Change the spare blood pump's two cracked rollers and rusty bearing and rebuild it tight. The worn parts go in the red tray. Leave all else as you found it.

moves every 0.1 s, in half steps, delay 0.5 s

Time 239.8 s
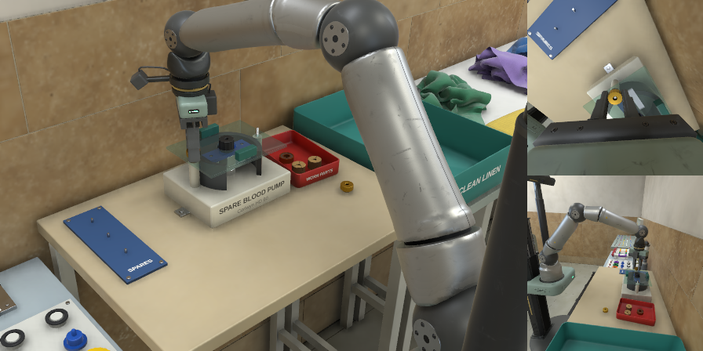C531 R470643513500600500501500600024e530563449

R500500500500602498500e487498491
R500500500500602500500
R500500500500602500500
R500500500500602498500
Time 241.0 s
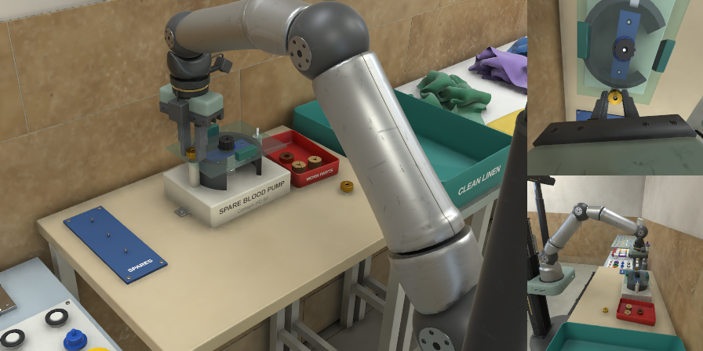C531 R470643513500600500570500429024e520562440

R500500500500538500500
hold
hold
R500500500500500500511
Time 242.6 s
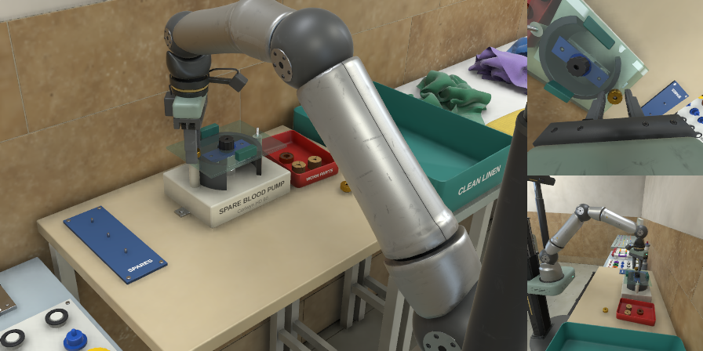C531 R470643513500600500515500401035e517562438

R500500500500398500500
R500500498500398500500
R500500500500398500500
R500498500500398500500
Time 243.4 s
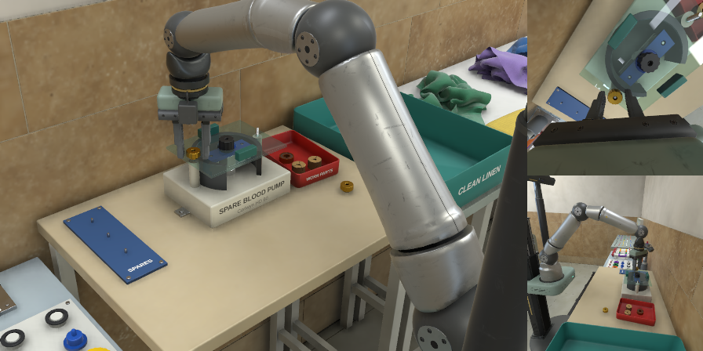C531 R470643513500600500600500505035e524562443

R500500500500398502500
R500502500500398500500
R500502500500398500500
R500500500500398500500
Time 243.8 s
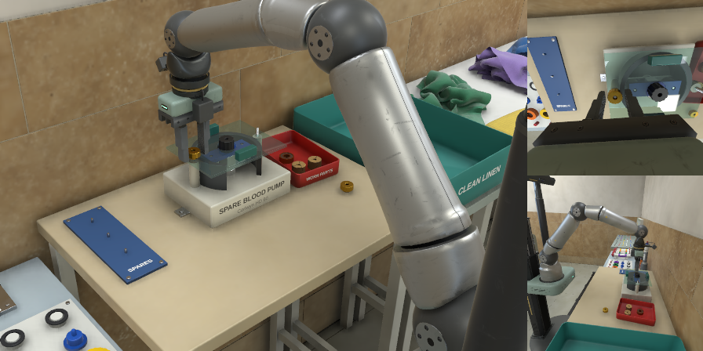C531 R470643513500600500567500574035e528562446

R502500502500398500500e523508521
R500500500500398500500
R500498500500398500500
R500500500500406500500
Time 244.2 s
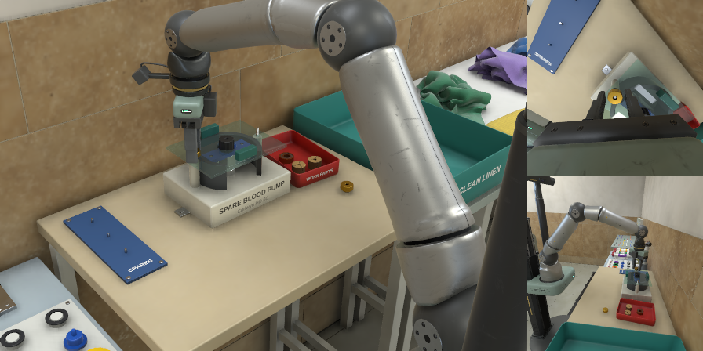C531 R470643513500600500495500600035e531562450

R500500500500442500500
R500500500500480500500
hold
R500500500500502502465
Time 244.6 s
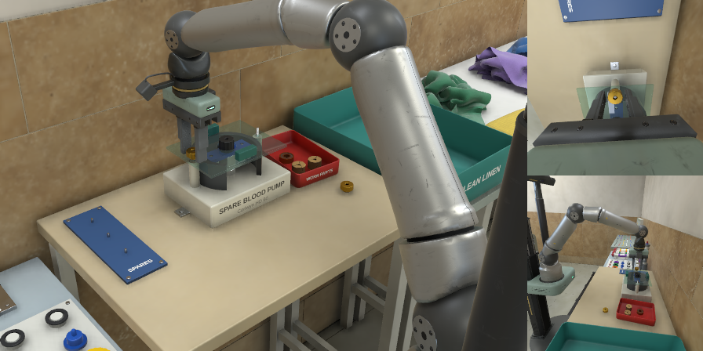C531 R470643513500600500419500559035e537564454

hold
R500500500500500500500
hold
R500500500500508500500
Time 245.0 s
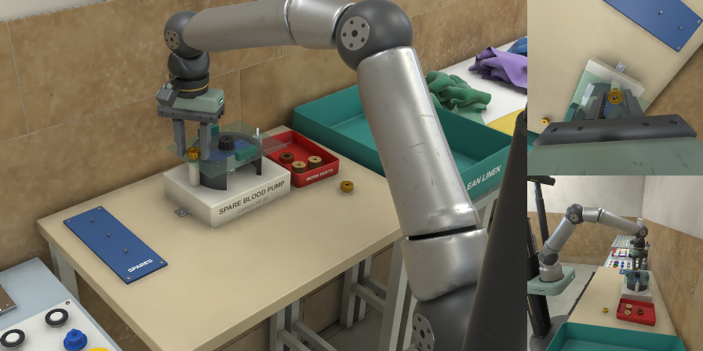C531 R470642513500600500404500527035e538565456

R500500500500544500500
R500500500500582500500
R500500500500598500500
R500500500500602500500
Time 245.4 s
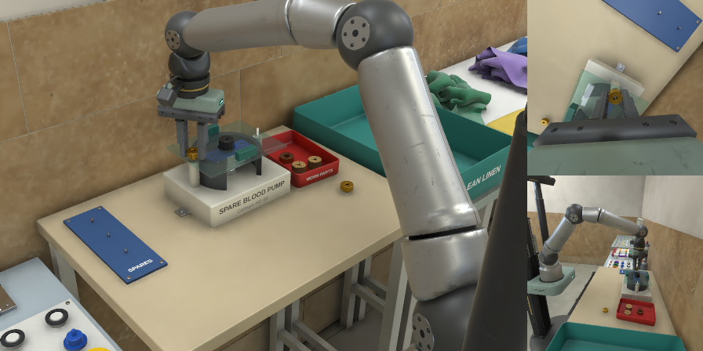C531 R470643513500600500404500527024e538565456

R500500500498604500500
R500500500498602500500
R500500500500602498500
R500500500500602498500
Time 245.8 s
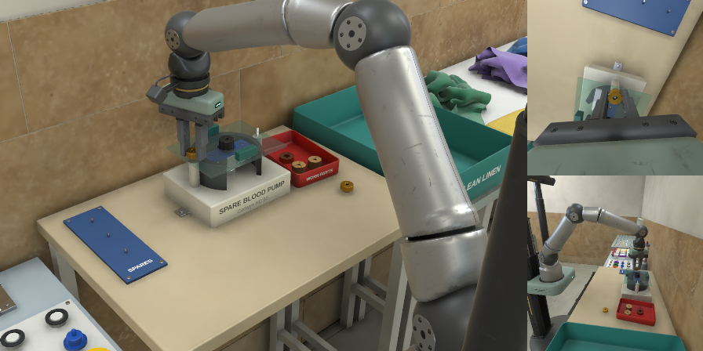C531 R470643513500600500423500564024e535563453

R500500500500602500500
R500500500500602500500
R500500500500602500500
R500500500500602500500
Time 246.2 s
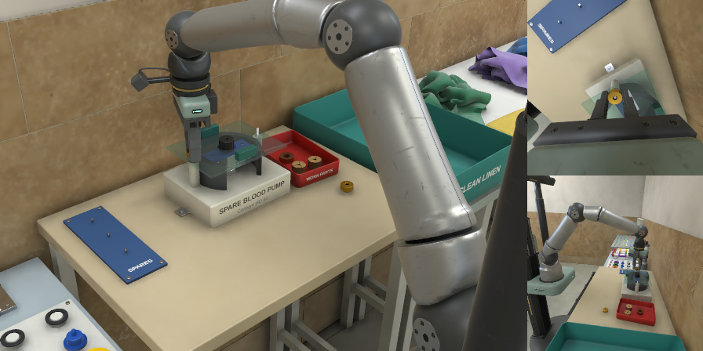C531 R470643513500600500491500600024e531562449

R500500500500602500500
R500500500500602500500
R500500500500602500500
R500500500500602500500
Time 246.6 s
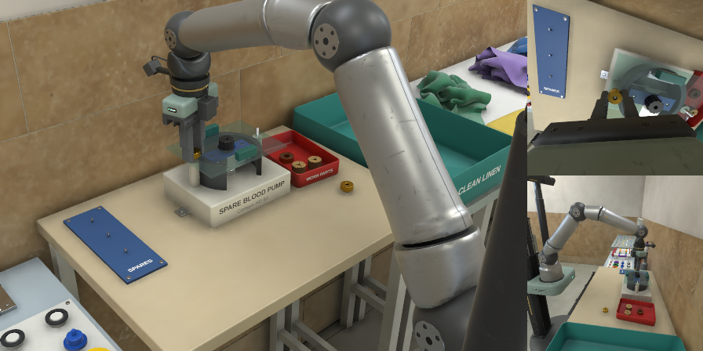C531 R470643513500600500557500582024e528562447

R500500500500602500500
R500500500500602500500
R500500500500602500500
R500500500500602500500
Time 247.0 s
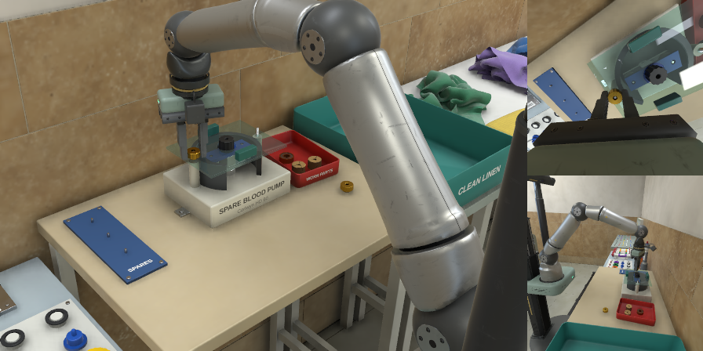C531 R470643513500600500600500509024e524562443

R500500500500604500500
R500500500500602500500
R500502500500602500500
R500502500500596500500
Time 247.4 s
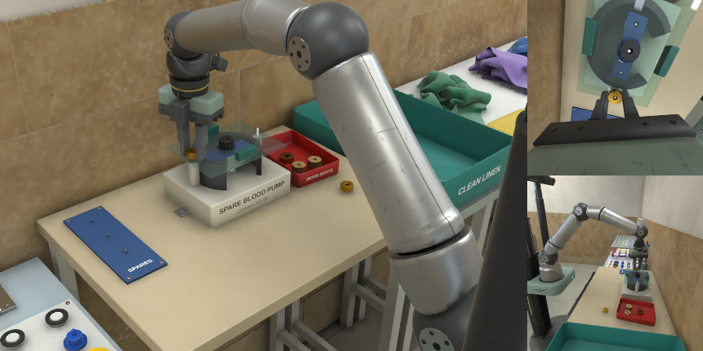C531 R470643513500600500577500436024e520562440

R500500500500558500500
R500500500500520500500
hold
hold
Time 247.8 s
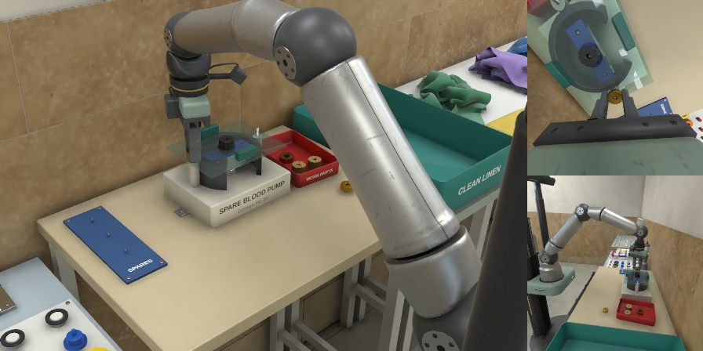C531 R470643513500600500519500402024e516563438

R500500500500498500511
hold
R500500500500500500500
hold
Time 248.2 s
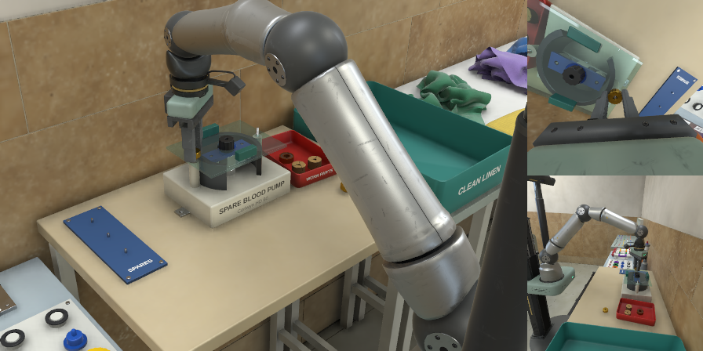C531 R470643513500600500473500404024e514563436

R500500500500492500500
R500500500500456500500
R500500500500418500500
R500500500500402500500
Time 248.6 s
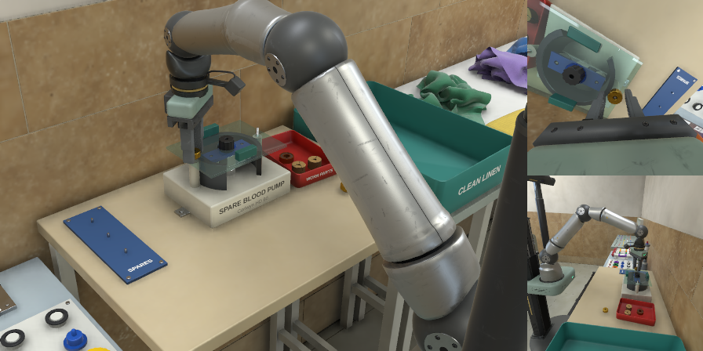C531 R470643513500600500473500404035e514563436

R500500500500398500500
R500500500500398500500
R500500500500398500500
R500500500498398500500
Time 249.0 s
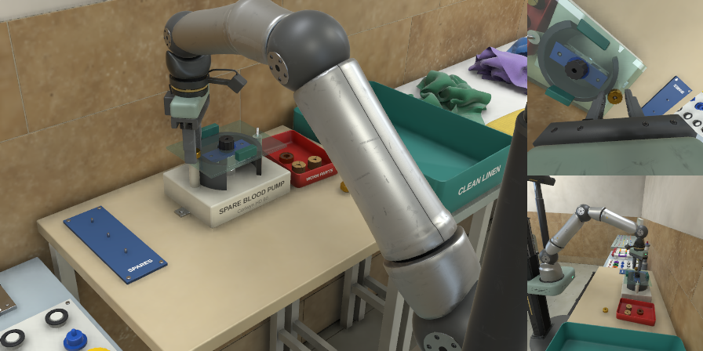C531 R470643513500600500496500400035e515563437

R500500500498398500500
R500502500500398500500e525498517
R502500500500398502500
R502498500500398500500
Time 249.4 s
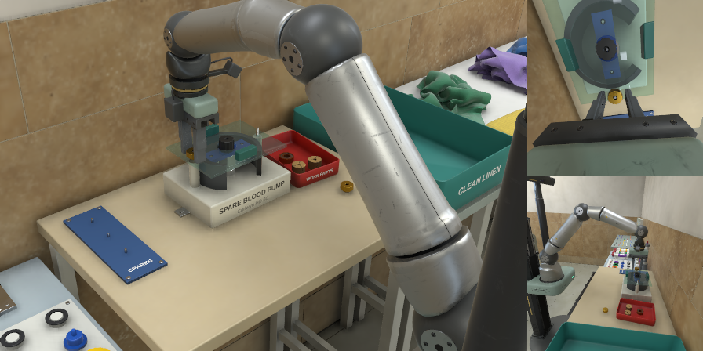C531 R470643513500600500574500433035e520562440

R500500500500398500500
R498500500500398500500
R500500500500398500500
R500500498500398500500
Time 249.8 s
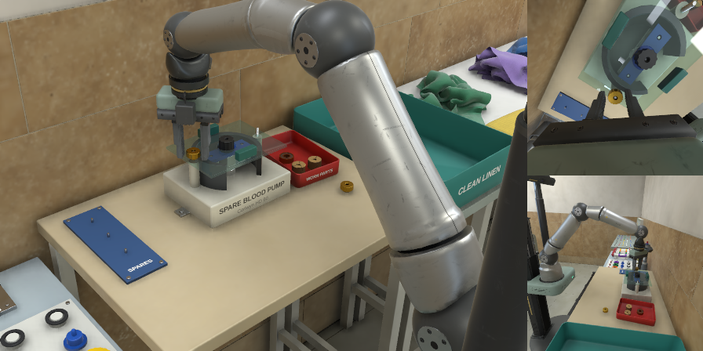C531 R470643513500600500600500505035e525562444

R500500500500398500500
R500500502500398500500
R500500500500398500500
R500502500500398500500
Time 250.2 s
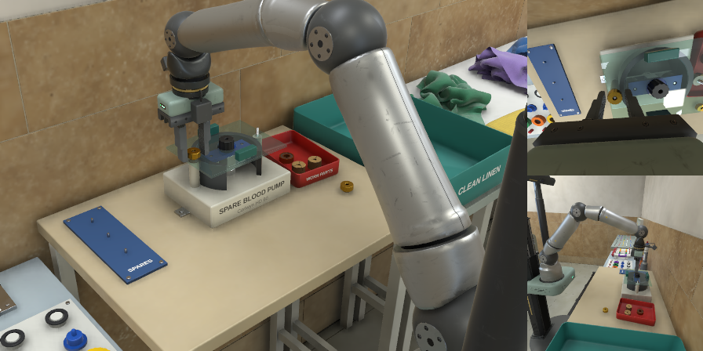C531 R470643513500600500567500574035e528562447

R500502500500398500500
R500500500500398500500
R500498500500398500500
R500500500500398500500
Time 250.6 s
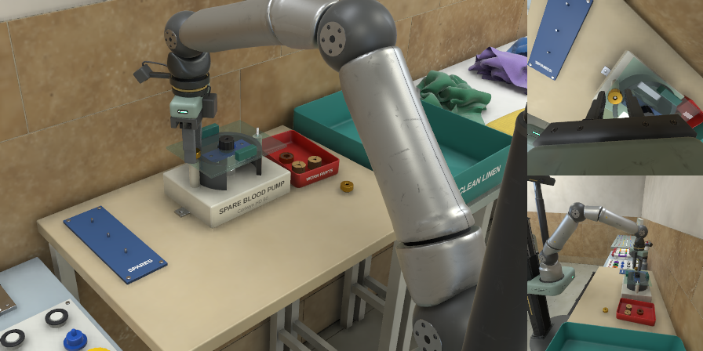C531 R470643513500600500495500600035e532563450

R500500500500404500500
R500500500500442500500
R500500500500480500500
hold
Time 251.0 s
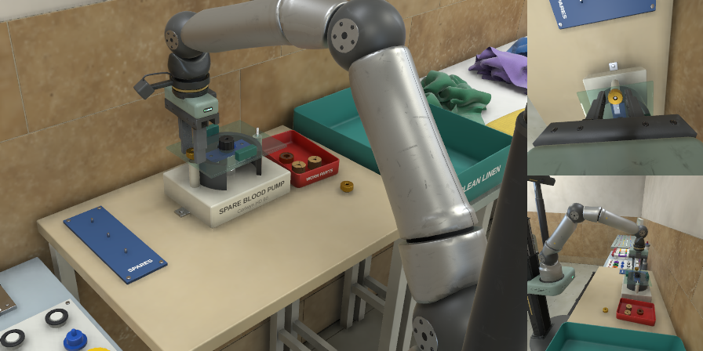C531 R470643513500600500426500567035e535564453

R500500500500500500465
hold
hold
hold
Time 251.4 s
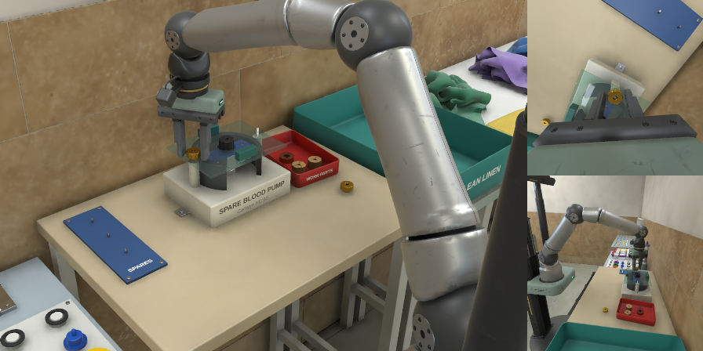C531 R470643513500600500404500527035e537565455

R500500500500508500500
R500500500500544500500
R500500500500580500500
R500500500500596500500
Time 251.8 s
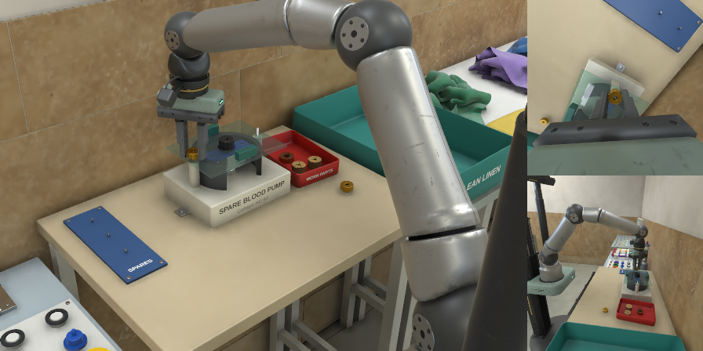C531 R470643513500600500404500527024e537565455

R500500500500600500500
R500500500500600500500
R500500500500600500500
R500500500500600500500
